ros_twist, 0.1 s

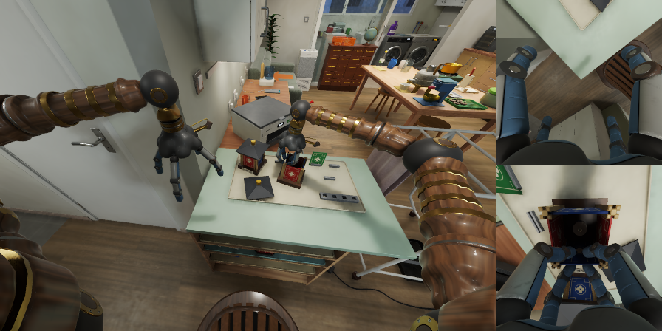R 774 -173 128, 2 2 -100, -39 92 1, 27, tips 0 -23 178, 23 0 179, 0 23 179, -24 0 179. L 515 232 297, 0 0 -100, 0 -100 0, 195, tips 0 110 179, 110 0 179, 0 -110 179, -110 0 179. Base. Camera 119 4 729, 71 3 -71, 5 -100 0

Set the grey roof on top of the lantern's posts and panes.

right_twist: {linear: {x: 0.001, y: 0.001, z: 0.060}, angular: {x: 0.00, y: 0.00, z: 0.04}}
right_gripper: {position: 0.029}
right_thumb: {thumb_x: 0.000, thumb_y: -0.015, thumb_z: 0.000}
right_index: {index_x: 0.016, index_y: 0.000, index_z: 0.000}
right_middle: {middle_x: 0.001, middle_y: 0.016, middle_z: 0.000}
right_ring: {ring_x: -0.013, ring_y: 0.000, ring_z: 0.000}
left_twist: {linear: {x: 0.000, y: 0.000, z: 0.000}, angular: {x: 0.00, y: 0.00, z: 0.00}}
left_gripper: {position: 0.195}
left_thumb: {thumb_x: 0.000, thumb_y: 0.000, thumb_z: 0.000}
left_index: {index_x: 0.000, index_y: 0.000, index_z: 0.000}
left_middle: {middle_x: 0.000, middle_y: 0.000, middle_z: 0.000}
left_ring: {ring_x: 0.000, ring_y: 0.000, ring_z: 0.000}
cmd_vel: {linear: {x: 0.000, y: 0.000}, angular: {z: 0.00}}
